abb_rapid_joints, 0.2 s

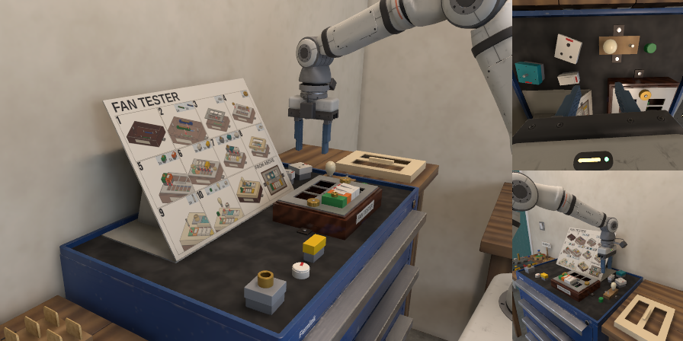R joints 11 25 88 0 68 70, 607 -102 106, -1 0 -100, -99 -16 1, 57. Torso joints 476. Camera 48 828 389, 59 -75 -30, -78 -62 1
MoveAbsJ [10.5,24.6,87.7,-0.1,68.1,70.2], vmax, fine, tool0;
g_MoveTo 56.8;
Set_torso [476.4];

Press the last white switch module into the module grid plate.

MoveAbsJ [8.8,32.5,78.2,-0.1,69.2,70.4], vmax, fine, tool0;
